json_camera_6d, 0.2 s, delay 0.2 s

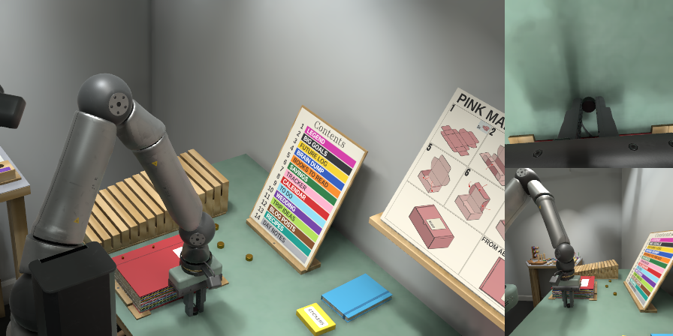R -130 314 1829, -6 84 54, -83 26 -50, 17. Camera 1282, 6 -84 -54
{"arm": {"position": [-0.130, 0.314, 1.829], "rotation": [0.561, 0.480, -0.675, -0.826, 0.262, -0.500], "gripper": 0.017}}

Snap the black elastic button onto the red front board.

{"arm": {"position": [-0.130, 0.300, 1.822], "rotation": [0.568, 0.478, -0.670, -0.821, 0.266, -0.505], "gripper": 0.000}}
